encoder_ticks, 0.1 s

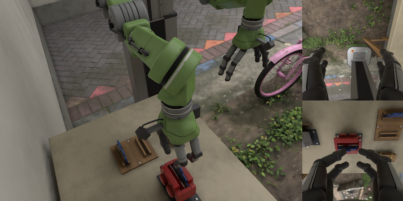R joints 2 33 43 27 133 130 -54, 652 -221 133, 0 0 -100, -100 -7 0, 28, tips 18 -22 146, 18 22 146, -18 18 145, -18 -18 145. L joints -11 -33 91 55 120 148 -140, 441 130 127, 0 0 -100, 0 -100 0, 126, tips 18 74 147, 18 -74 147, -18 -74 147, -18 74 147. Torso joints 769. Base. Camera 953 -360 613, -71 21 -67, 38 92 -11
2074,2423,2541,2360,3559,3527,1438,28,18,-22,146,18,22,146,-18,18,145,-18,-18,145,1927,1667,3084,2675,3411,3732,460,126,18,74,147,18,-74,147,-18,-74,147,-18,74,147,769,0,0,2048

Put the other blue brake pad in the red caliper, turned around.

2110,2263,2695,2406,3511,3599,1354,28,18,-22,147,18,22,146,-18,22,146,-18,-22,146,1927,1666,3084,2676,3411,3732,461,126,18,74,147,18,-74,147,-18,-74,147,-18,74,147,769,0,0,2048
